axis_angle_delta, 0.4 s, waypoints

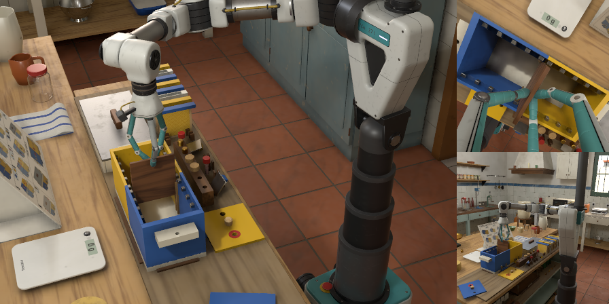R 599 -183 216, 1 2 -100, -14 -99 -2, 3, tips 0 -12 199, 5 3 198, -4 3 198. Base. Camera 1084 1137 1212, -39 -72 -57, -87 48 -2

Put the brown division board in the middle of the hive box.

position: 0.1 0.0 -5.6; rotation: 0.34 -0.93 -0.11 0.1; gripper: 1.5; thumb: 0.0 2.3 -0.9; index: -0.8 -1.6 -0.6; middle: 1.1 -1.9 -0.8
base: 0.0 0.0 0.0
